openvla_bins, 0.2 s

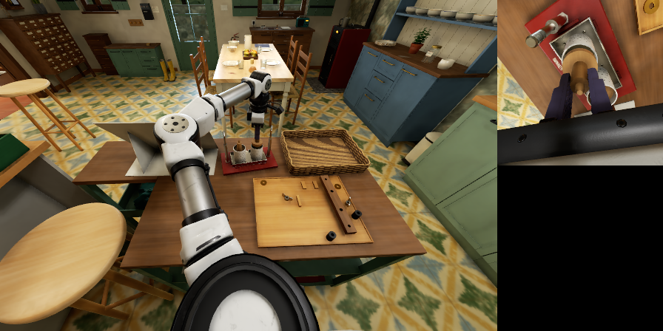R 39 -138 741, -1 69 73, -9 72 -68, 20. Base. Camera 609, 0 -68 -73

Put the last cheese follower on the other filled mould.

128 134 134 128 128 128 0 128 128 128
